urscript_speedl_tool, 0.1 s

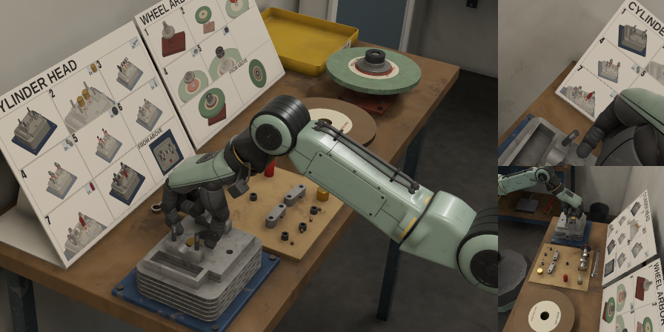R -45 819 1052, -1 100 0, -88 -1 47, 23, tips 19 27 149, 20 86 150, 8 53 89, -13 49 79. Camera 918, 3 55 84, 100 -5 0

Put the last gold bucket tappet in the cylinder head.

speedl(in_tool([-0.029, -0.009, -0.154, 0.03, -0.12, 0.17]), a=5)
rq_move(221)
set_thumb([0.000, 0.044, -0.010])
set_index([0.000, -0.033, -0.010])
set_middle([0.000, -0.001, -0.033])
set_ring([0.000, 0.004, -0.027])
